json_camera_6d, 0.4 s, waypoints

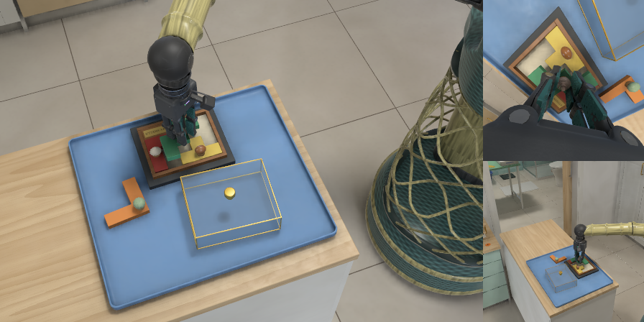R -135 -68 1380, 1 55 83, -58 68 -45, 21. Camera 2034, 0 -55 -84
{"arm": {"position": [-0.135, -0.068, 1.380], "rotation": [0.818, 0.477, -0.322, -0.575, 0.683, -0.450], "gripper": 0.021}}

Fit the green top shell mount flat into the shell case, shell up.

{"arm": {"position": [-0.134, -0.058, 1.397], "rotation": [0.818, 0.477, -0.322, -0.576, 0.682, -0.450], "gripper": 0.000}}
